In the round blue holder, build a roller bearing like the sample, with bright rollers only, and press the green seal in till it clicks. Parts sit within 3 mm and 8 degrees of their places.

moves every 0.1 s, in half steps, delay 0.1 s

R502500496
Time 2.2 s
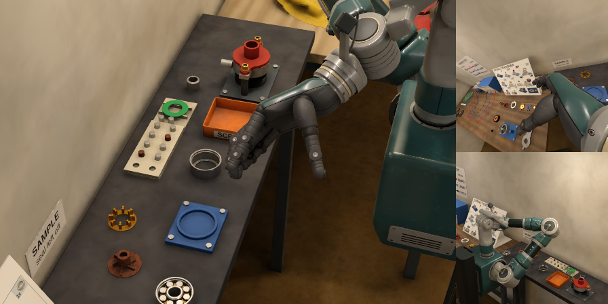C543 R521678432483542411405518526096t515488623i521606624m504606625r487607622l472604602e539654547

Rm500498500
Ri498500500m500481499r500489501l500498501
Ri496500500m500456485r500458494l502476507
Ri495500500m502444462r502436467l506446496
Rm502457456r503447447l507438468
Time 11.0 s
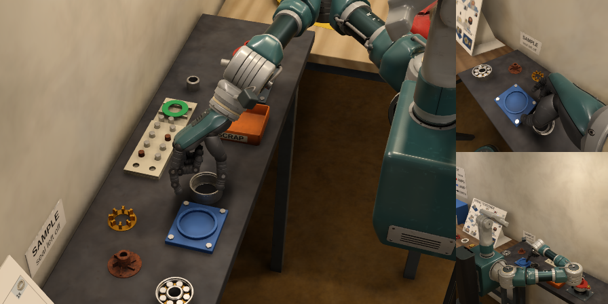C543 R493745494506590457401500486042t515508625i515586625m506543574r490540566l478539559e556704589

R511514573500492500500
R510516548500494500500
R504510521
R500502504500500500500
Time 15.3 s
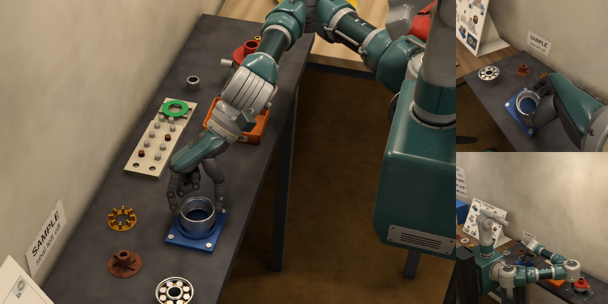C543 R492750482506590456401500486039t516509625i515581625m506545563r490543555l478542550e547707583

hold
R501502497
R499504498
R499510498
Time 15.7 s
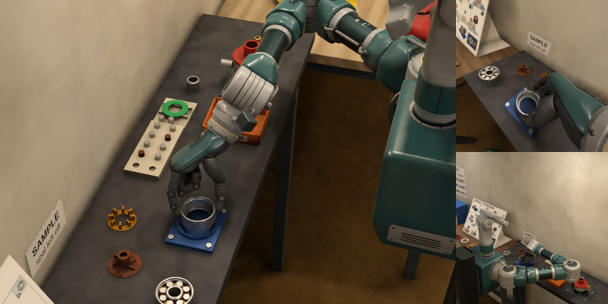C543 R492750482506590456401500486039t516509625i515581625m506545563r490543555l478542550e547707583

R501512497
R501514497
R501512497
hold
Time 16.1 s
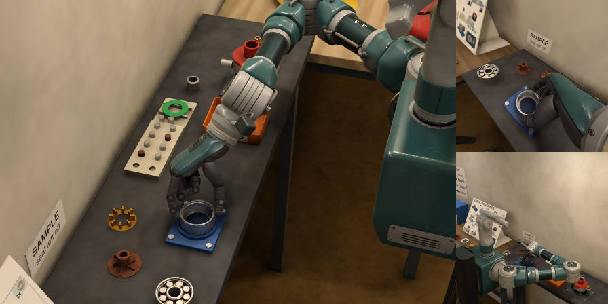C543 R492752482506590456401500486039t516509625i515581625m506545563r490543555l478542550e547708583

Rt499511499i501487499
R502500499
hold
Rt500509499i501490499
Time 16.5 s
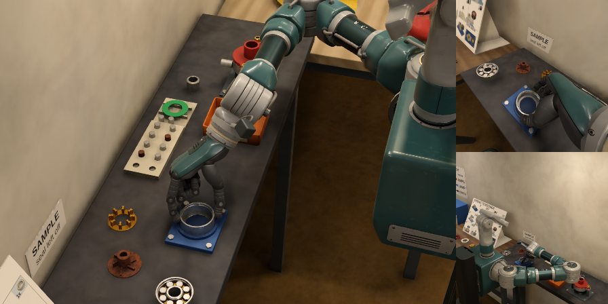C543 R492754482506590456401500486039t516509625i515581626m506545563r490543555l478542550e547709583

Rt500503500i500497500
Rt501500500i500501500
Rt501499500i500501500
Rt500498500i500502500
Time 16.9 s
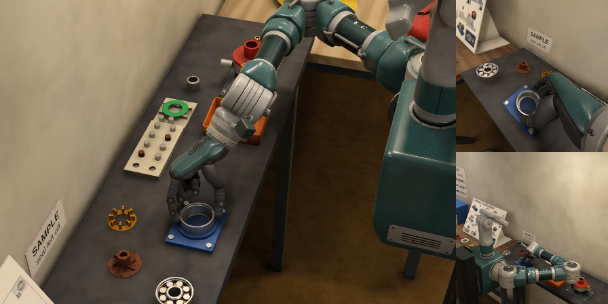C543 R492754482506590456401500486040t515508624i515582626m506545563r490543555l478542550e547709583

Rt500497500i500502500
Rt500495500i500506500m500500502r500499501l500499501
Rt500497500m500499506r500499502l501497503
Rt500499500r500498506l500498504
Rm500500506r500499504l501498506
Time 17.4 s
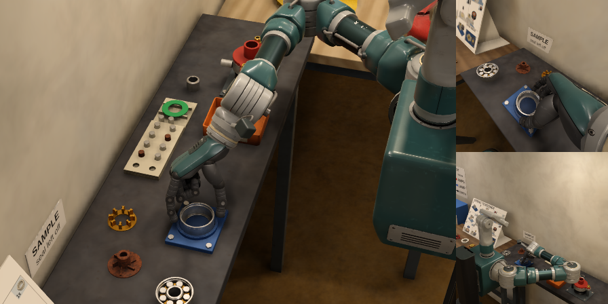C543 R492753482506590456401500486047t516504624i515587626m506544564r490543556l478542551e547709583

R502498496t499501500m500500506r500498507
R502482496r500499505l501500504
R501468497500502500500r500499504
R494466499500508500500r500500502l500500502
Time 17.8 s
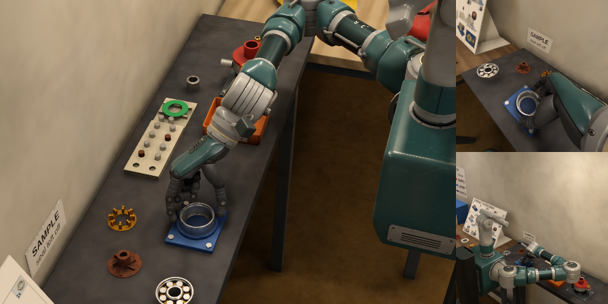C543 R492752482506590456401500486047t515504624i515589626m506544573r490540564l479539557e547708583

R487476501500514500500m500500501
R474484504500522500500
R462490508501532502500t500503500i500498500
R459496507500538500500t500505500i500496500
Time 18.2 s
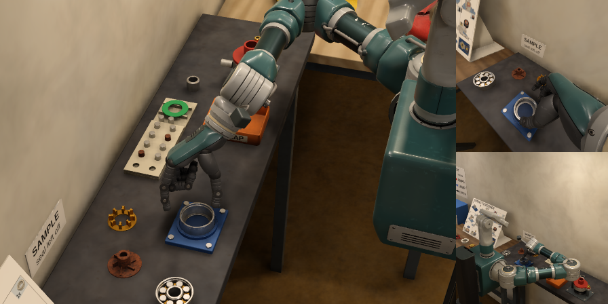C543 R489747483502590455400500496047t515504624i515589626m506544574r490540566l478539559e545706582

R461500506498538501500
R462500508498540501500
R462502508501540502500t500507500i500493500m500500498r500501498l501500499
R463504505501540502500t500501500i500499500m500500499r500500501l501500500
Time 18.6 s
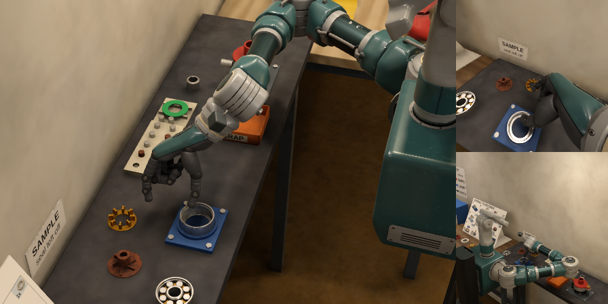C543 R480746485489589456403500524041t515509624i515585626m506544574r490540566l478539559e540706578

R464506504498540501500t500505500i500495500m500500499r500500499l500500499
R463506505498540501500t500497500i500503500m500500501r500500501l500500501
R461506506500538500500
R461510506500536500500
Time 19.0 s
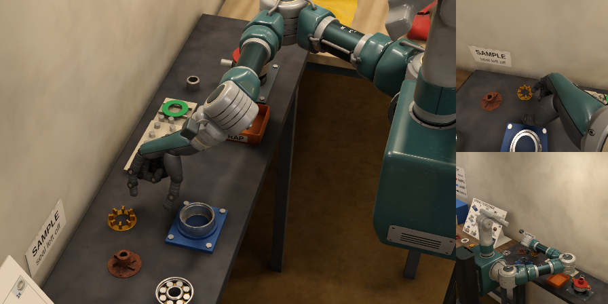C543 R471747487476589460414500550035t515513624i515581626m506544573r490540565l479539559e533707571

R463512505500534500500
R469510503501528502500
R479506501501518502500
R490504499500508500500
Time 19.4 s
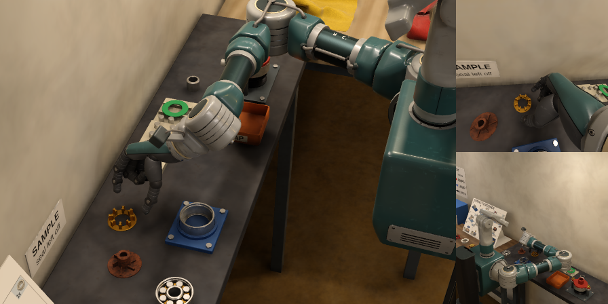C543 R463750489468589467428500570040t515510624i515584626m506544574r490540566l479539560e527708564

hold
hold
hold
R497506492
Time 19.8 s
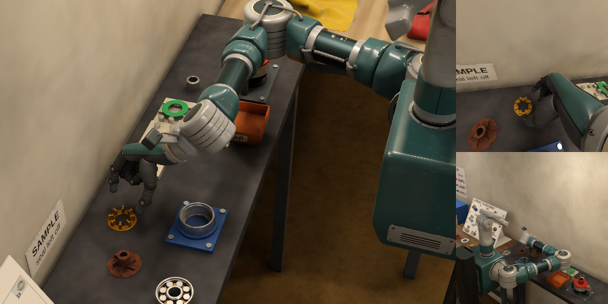C543 R461750489467588468431500572040t515510624i515584626m506544574r490540566l479539560e527708562

R492514488
R492520488500502500500
R494520490
R496520490
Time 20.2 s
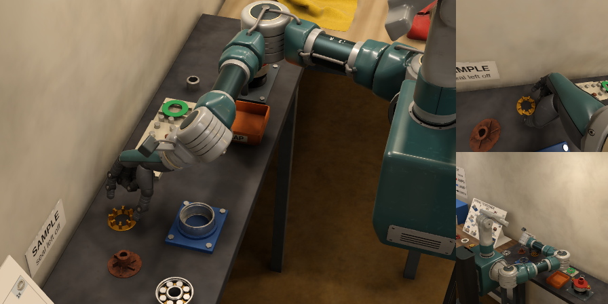C543 R460753487466588468431500573040t515510624i515584626m506544574r490540566l479539560e525710561

R497518492
R498518494
R501516497
R502510499
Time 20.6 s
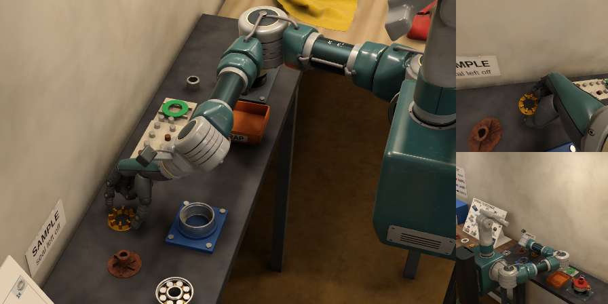C543 R459757486466588468431500573040t515510624i515584626m506544574r490540566l479539560e525712559

R502504499
hold
Rt500503500i500498500
Rt500505500i500492500
Rt500505500i500491500
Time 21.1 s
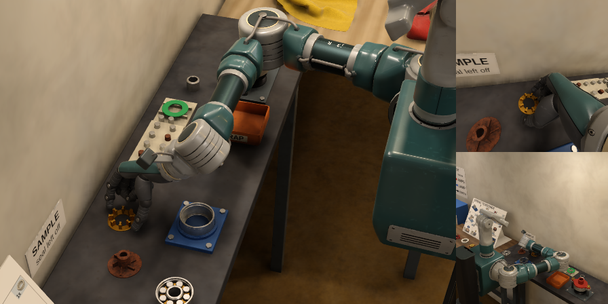C543 R459758487466588468431500573040t515510624i515584626m506544574r490540566l479539560e525713559

Rt500504500i500496500
Rt500503500i500497500
Rt500503500
Rt500504500
Ri500495499
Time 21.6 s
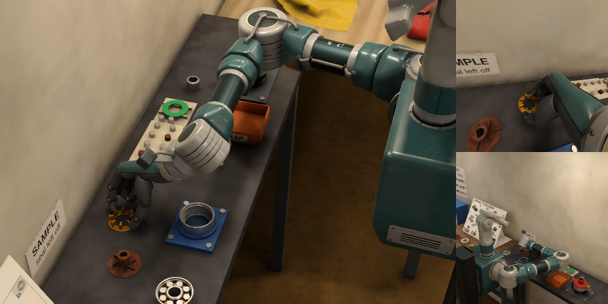C543 R459758487466588468431500573029t515516624i515576626m506544574r490540566l479539560e525713559

Rt501507499i501490498m500500497r500500498l500500498
Rt501510499i501487498r500500497l501500497
Rt501511498i501489498m500500497
Rt501513498i501489498m500500497r500500497l501501497
Rm500500497r500500497
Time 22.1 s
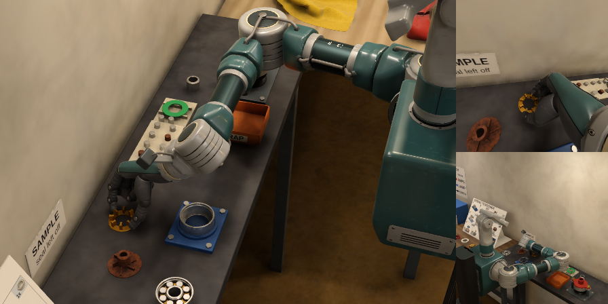C543 R459758487466588468431500573027t515517624i515574625m506544571r490540563l479539557e525713559

Rt500511498m500500497l501500498
Rm500500497r500500497l500500498
R501496497t500510499i501490499m500500497l500500498
R501486497t501510499m500500497r500501497l500500498
R503472498501498502500m500500497l500501498
